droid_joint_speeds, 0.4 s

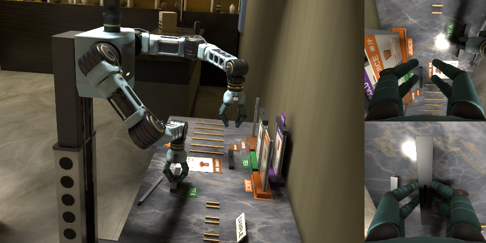R joints 43 19 -92 93 -137 77 -100, 325 -17 26, 0 0 -100, 100 0 0, 17, tips 18 -17 130, 19 17 131, -19 17 131, -19 -16 131. L joints 89 12 -95 70 -90 85 -120, 534 22 278, 1 0 -100, -100 -4 -1, 25, tips 19 21 131, 19 -21 131, -19 -21 131, -19 20 131. Torso joints 794. Base. Camera 479 -1418 782, -9 94 -34, 99 12 5

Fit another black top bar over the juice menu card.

[0.02, 0.05, 0.08, 0.16, 0.03, 0.14, 0.02, 0.98, 0.000, 0.000, 0.000, 0.000, 0.000, 0.000, 0.000, 0.000, 0.000, 0.000, 0.000, 0.000, 0.00, 0.00, 0.00, 0.00, 0.00, 0.00, 0.00, 0.77, 0.000, 0.000, 0.000, 0.000, 0.000, 0.000, 0.000, 0.000, 0.000, 0.000, 0.000, 0.000, -0.002, 0.000, 0.000, 0.000]
